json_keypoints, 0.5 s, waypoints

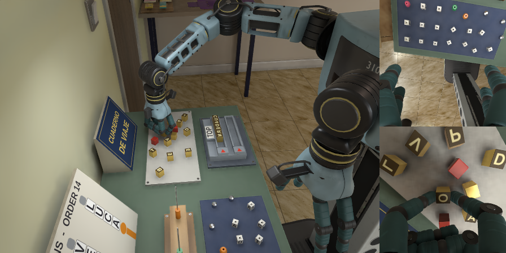R 565 -271 898, 0 0 -100, -67 74 0, 15, tips 19 -15 131, 19 17 131, -19 -19 81, -19 12 105. L 360 241 1091, 0 0 -100, 0 -100 0, 112, tips 19 66 131, 19 -66 131, -19 -66 131, -19 66 131. Base. Camera 607 480 1504, -15 -77 -62, -98 21 -3
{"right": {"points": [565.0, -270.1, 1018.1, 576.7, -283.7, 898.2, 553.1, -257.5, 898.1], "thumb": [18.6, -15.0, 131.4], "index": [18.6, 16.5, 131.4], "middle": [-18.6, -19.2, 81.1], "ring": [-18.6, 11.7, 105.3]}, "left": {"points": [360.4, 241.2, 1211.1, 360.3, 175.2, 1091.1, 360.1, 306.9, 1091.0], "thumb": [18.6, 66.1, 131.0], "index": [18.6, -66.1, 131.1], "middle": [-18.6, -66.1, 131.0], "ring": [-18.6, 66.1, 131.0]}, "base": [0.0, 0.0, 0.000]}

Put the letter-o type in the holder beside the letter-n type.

{"right": {"points": [547.3, -256.9, 1041.4, 554.9, -264.0, 921.4, 539.3, -251.0, 921.4], "thumb": [18.6, -10.6, 130.2], "index": [18.6, 8.4, 128.3], "middle": [-18.6, -21.6, 84.7], "ring": [-18.6, 19.7, 95.3]}, "left": {"points": [360.6, 241.0, 1211.0, 360.5, 175.1, 1091.0, 360.3, 306.8, 1091.0]}}
